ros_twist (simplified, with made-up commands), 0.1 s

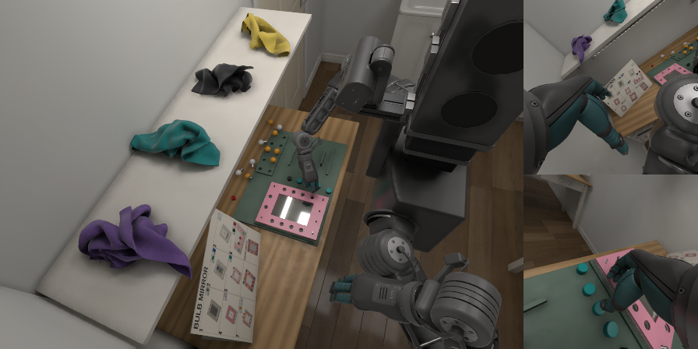R 318 -150 64, -2 -1 -100, -53 85 1, 46, tips 15 18 125, 23 80 126, 6 80 126, -10 40 67. L 71 374 574, 0 0 -100, -100 0 0, 96, tips 15 12 123, 21 -106 124, 4 -106 125, -13 -107 122. Base. Camera 159 537 1250, 28 -47 -84, -93 -36 -11

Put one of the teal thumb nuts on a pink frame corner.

right_twist: {linear: {x: -0.036, y: -0.045, z: -0.010}, angular: {x: 0.05, y: -0.06, z: 0.33}}
right_gripper: {position: 0.043}
right_thumb: {thumb_x: 0.000, thumb_y: 0.000, thumb_z: 0.000}
right_index: {index_x: 0.000, index_y: 0.000, index_z: 0.000}
right_middle: {middle_x: 0.000, middle_y: 0.009, middle_z: 0.000}
right_ring: {ring_x: 0.000, ring_y: 0.000, ring_z: 0.000}
left_twist: {linear: {x: 0.000, y: 0.000, z: 0.000}, angular: {x: 0.00, y: 0.00, z: 0.00}}
left_gripper: {position: 0.096}
left_thumb: {thumb_x: 0.000, thumb_y: 0.000, thumb_z: 0.000}
left_index: {index_x: 0.000, index_y: 0.000, index_z: 0.000}
left_middle: {middle_x: 0.000, middle_y: 0.000, middle_z: 0.000}
left_ring: {ring_x: 0.000, ring_y: 0.000, ring_z: 0.000}
cmd_vel: {linear: {x: 0.000, y: 0.000}, angular: {z: 0.00}}
